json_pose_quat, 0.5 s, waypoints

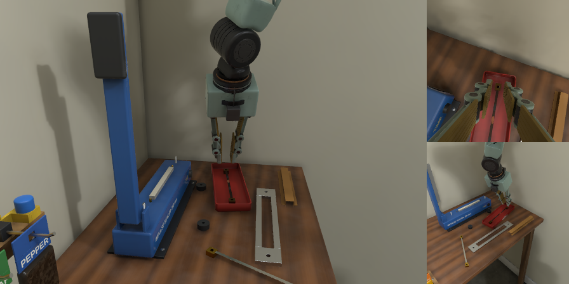R 775 -413 71, 8 -40 -91, -98 -22 1, 26. Camera 692 451 400, 13 -94 -32, -99 -14 1
{"arm": {"position": [0.775, -0.413, 0.071], "rotation": [0.136, 0.764, -0.610, 0.161], "gripper": 0.026}}

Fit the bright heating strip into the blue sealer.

{"arm": {"position": [0.769, -0.213, 0.068], "rotation": [0.075, 0.911, -0.403, 0.054], "gripper": 0.030}}
